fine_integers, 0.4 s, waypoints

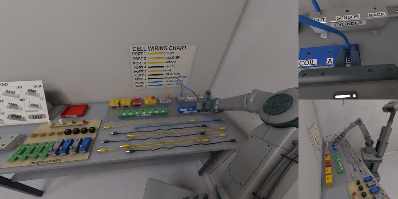R 685 -46 57, 71 25 -66, 34 -94 1, 11. Base. Head 14 37. Camera 8 171 578, 77 20 -61, 25 -97 0
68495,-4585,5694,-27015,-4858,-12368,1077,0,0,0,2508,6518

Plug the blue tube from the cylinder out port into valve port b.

68463,-4596,5872,-27059,-4866,-12416,2177,-8,0,0,2505,6530
